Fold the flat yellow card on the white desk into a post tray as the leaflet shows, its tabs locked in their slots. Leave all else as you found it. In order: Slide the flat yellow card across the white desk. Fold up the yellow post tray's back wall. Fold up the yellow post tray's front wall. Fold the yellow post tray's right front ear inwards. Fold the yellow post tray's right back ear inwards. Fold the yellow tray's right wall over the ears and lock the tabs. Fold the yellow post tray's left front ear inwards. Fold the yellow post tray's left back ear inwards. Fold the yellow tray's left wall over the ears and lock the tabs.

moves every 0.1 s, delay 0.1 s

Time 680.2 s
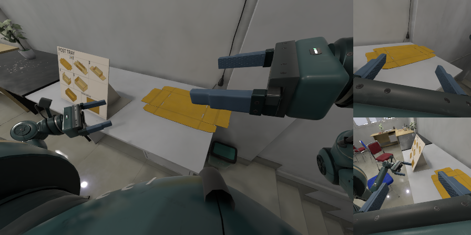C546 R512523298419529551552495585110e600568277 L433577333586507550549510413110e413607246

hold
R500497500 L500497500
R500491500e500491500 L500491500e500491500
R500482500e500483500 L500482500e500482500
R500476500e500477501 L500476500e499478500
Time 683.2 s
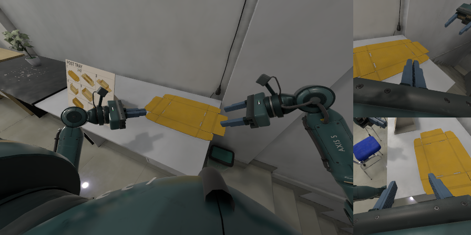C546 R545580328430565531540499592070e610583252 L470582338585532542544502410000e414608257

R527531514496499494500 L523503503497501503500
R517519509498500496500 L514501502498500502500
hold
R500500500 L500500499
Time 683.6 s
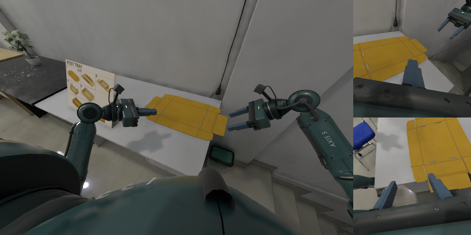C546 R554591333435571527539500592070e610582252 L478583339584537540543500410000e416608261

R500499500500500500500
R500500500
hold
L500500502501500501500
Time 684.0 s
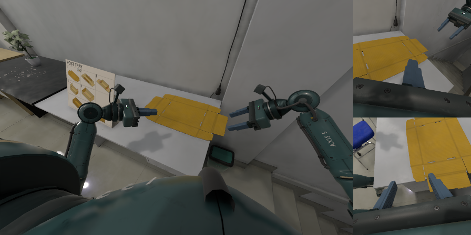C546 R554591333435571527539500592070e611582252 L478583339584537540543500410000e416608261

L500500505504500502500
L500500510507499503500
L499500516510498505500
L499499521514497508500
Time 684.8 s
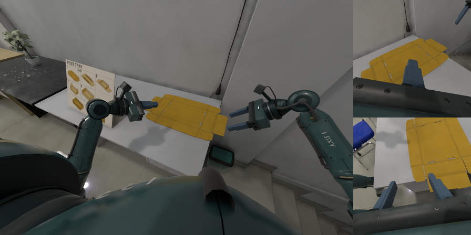C546 R554591333435571527539500592070e611582252 L477582355573536558543541420000e415606268

L496487537532496523500
L495483537535497526500
L496478536537497530500
L498473534540496534500
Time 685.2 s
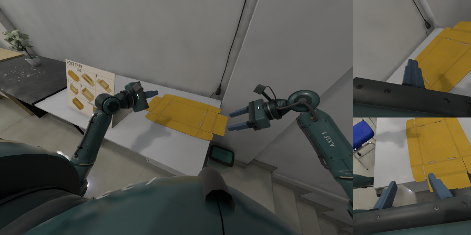C546 R554590333435571527539500592070e611582252 L475576371558526578522586454000e414603276

L501468530542497538500
L505464524544497541500
L509461518546497544500
L516461511547496546500
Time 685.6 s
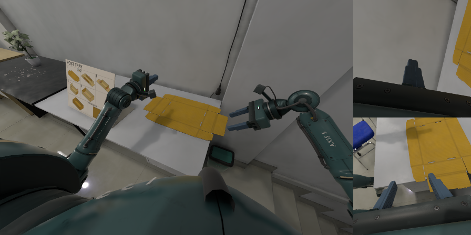C546 R554590333435571527539500592070e611582252 L477561383545500589466593517000e412598285

L522462504549496549500
L529466497550496550500
L534473490550496551500
L538483484551496552500
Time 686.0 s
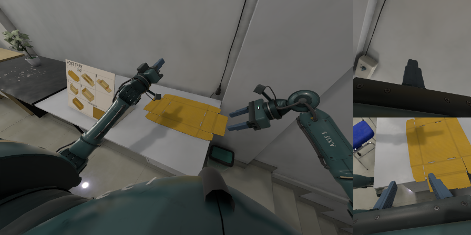C546 R554590333435571527539500592070e611582252 L488545384551470580419515557000e411592293

L540494480552497551500
L540506479552498550500
L538518479551499549500
L533529480549501548500
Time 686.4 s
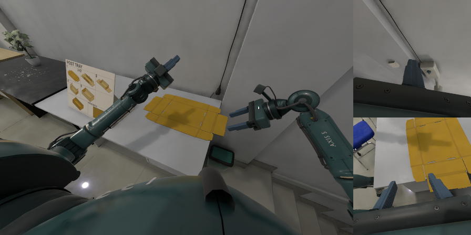C546 R554590333435571527539500592070e611582252 L506544376575464555444421525000e409585299

L526538484547503547500
L518545488545505545500
L509550492542507542500
L501551496539508539500
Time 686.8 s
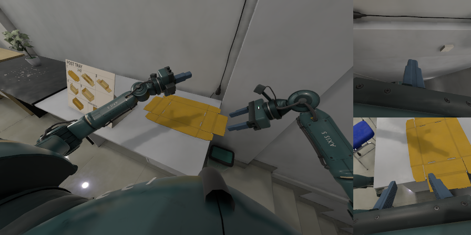C546 R554590333435571527539500592070e611582252 L517564368594497533514413452000e406578304

L494550500535509537500
L488548503530509535500
L484543506526509531500
L482537507522509528500e498493503
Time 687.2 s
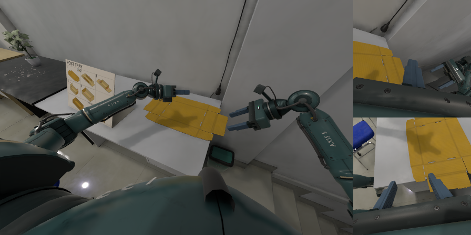C546 R554590333435571527539500592070e611582252 L514582369592528528538455419000e405572306

L481531507518508524500
L482525507514507520500
L484519506510506516500
L488513504507504511500
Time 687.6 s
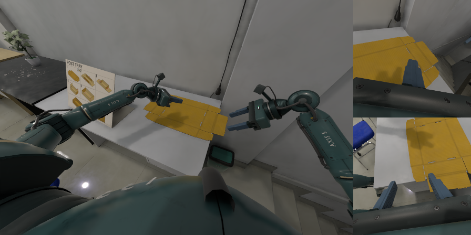C546 R554590333435571527539500592070e611582252 L506595372581551528537492407000e404569307

L493508502504502506500
hold
L500500501500500501500
hold
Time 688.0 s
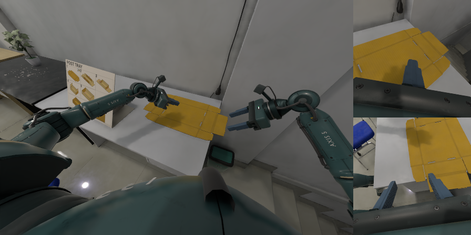C546 R554590333435571527539500592070e611582252 L504598373578556529535500406000e404569308

hold
hold
B502504496
B505511488
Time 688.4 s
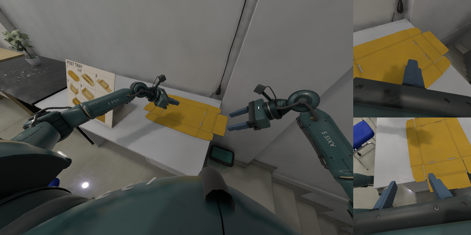C546 R554590333435571527539500592070e611582252 L504598373578556529535500406000e404569307

B510519478
B513525471
B515528468
B515527468
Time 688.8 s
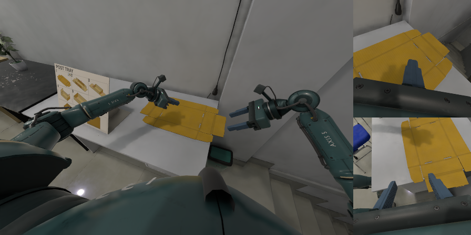C546 R554590333435571527539500592070e611582252 L504598373578556529535500406000e404569308

B513524472
B510519478
B506511487
hold
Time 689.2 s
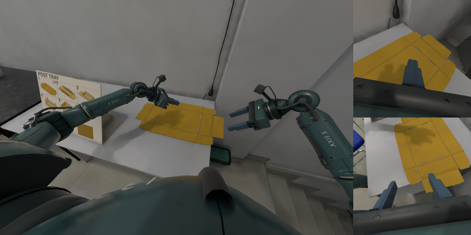C546 R554590333435571527539500592070e611582252 L504598373578556528535500406000e404569308

hold
hold
hold
hold
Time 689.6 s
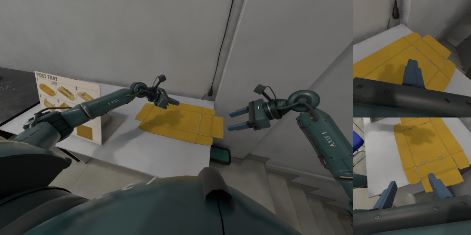C546 R554590333435571527539500592070e611582252 L504598373578556529535500406000e404569308

hold
R494504505 L501508501500506505500
R488507510499499500500 L502515502499511510500
R486509513499498500500 L503517502499513511500
R487509512499498500500 L502517502499514511500
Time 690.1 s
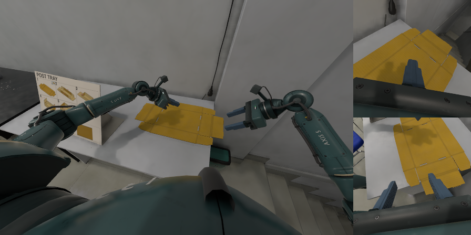C546 R550593336434571526537501593070e607583256 L505603373574565518522502402000e409568311

R487509512 L501517502499514511500
R487509512500499501500 L501517502499514512500
R486508512500498501500 L501517503499513512500
R487508512499499500500 L501516503499513511500
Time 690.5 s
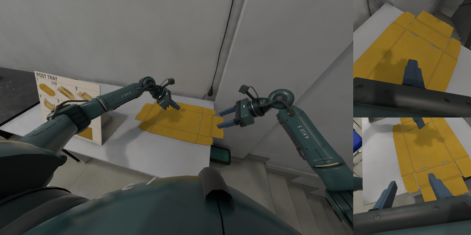C546 R545596341433570524535502594070e603584261 L506610374565576504503504400000e420567317

R487509512499499500500 L500515502499514511500
R486509512 L499514502500513512500
R487508512499499500500 L500515503500511510500
R487508512499498500500 L500519503499509508500
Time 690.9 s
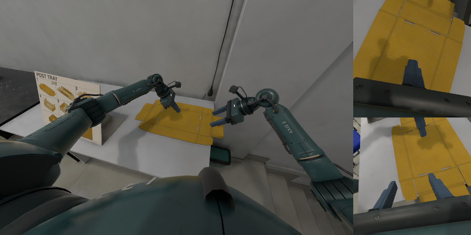C546 R539600346433571522533503594070e597584267 L506617375551586492482502402000e431564321

R486509512 L500524502500505505500
R486509512500499500500 L500527501
R487508512499499500500 L500525500500500500500
R487508512499499500500 L500519498
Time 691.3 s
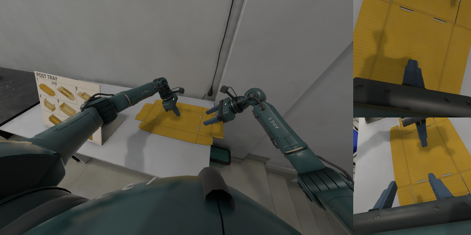C546 R533604352432571519531504595070e592583272 L506628376545588489476500403000e438567321

R487509511499498501500 L500511488
R488509510499498501500 L501507476
R490507509 L501508468
R492506507 L501508466
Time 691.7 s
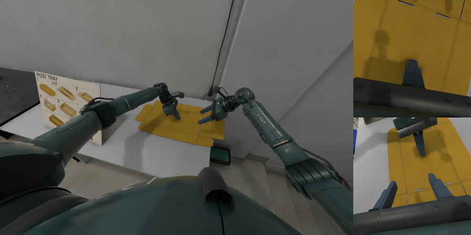C546 R527608357431570516528506596070e586582277 L506630369546588490476502403000e430569319

R494506505 L501508466
R494507504 L500508467
R494508504 L500508467
R493507504 L500509467
